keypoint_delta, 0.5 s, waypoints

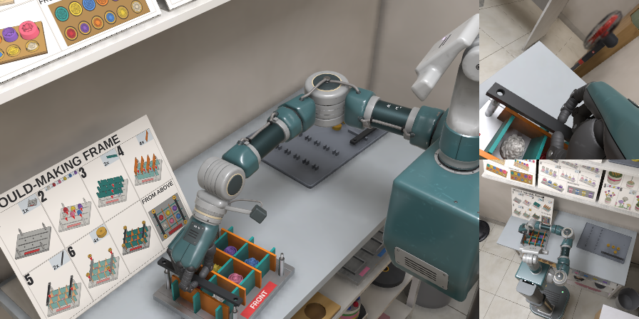R -89 943 818, -1 100 -1, -58 -2 -81, 4, tips 18 33 106, 19 60 108, 6 45 62, -10 43 56, -22 41 51. Base. Camera 1034, 0 61 79, 100 1 0

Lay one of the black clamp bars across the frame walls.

R499508501499499496502499504t500507497i501492495m500500500r500500500l501499501 B500500500
